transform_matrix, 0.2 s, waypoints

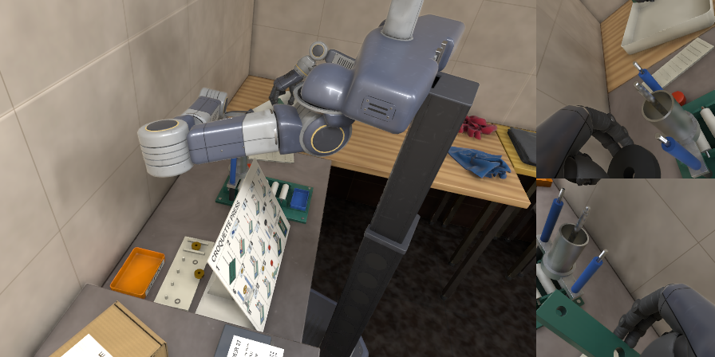R 422 -310 1078, 0 1 -100, 71 71 0, 25, tips 15 24 124, 23 64 125, 7 64 125, -10 43 56, -22 42 51. L 450 36 1071, 2 2 -100, -48 88 1, 52, tips 15 -12 124, 23 -79 125, 6 -79 125, -10 -42 56, -22 -41 51. Base. Camera -123 825 1744, 34 -69 -63, -85 -52 10
right matrix: -0.705 0.709 -0.003 0.422 0.709 0.705 0.005 -0.310 0.006 0.001 -1.000 1.078; gripper: 0.025; thumb: 0.015 0.024 0.124; index: 0.023 0.064 0.125; middle: 0.007 0.064 0.125; ring: -0.010 0.043 0.056; little: -0.022 0.042 0.051
left matrix: -0.876 -0.482 0.015 0.450 -0.482 0.876 0.015 0.036 -0.021 0.006 -1.000 1.071; gripper: 0.052; thumb: 0.015 -0.012 0.124; index: 0.023 -0.079 0.125; middle: 0.006 -0.079 0.125; ring: -0.010 -0.042 0.056; little: -0.022 -0.041 0.051
base: 0.000 0.000 0.000

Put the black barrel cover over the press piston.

right matrix: -0.705 0.709 -0.003 0.422 0.709 0.705 0.006 -0.310 0.006 0.002 -1.000 1.079; gripper: 0.010; thumb: 0.017 0.043 0.119; index: 0.022 0.057 0.123; middle: 0.006 0.056 0.121; little: -0.022 0.042 0.050
left matrix: -0.795 -0.607 0.011 0.454 -0.606 0.795 0.018 -0.003 -0.020 0.007 -1.000 1.106; gripper: 0.038; thumb: 0.016 -0.026 0.123; index: 0.023 -0.072 0.124; middle: 0.006 -0.070 0.124; little: -0.021 -0.041 0.052
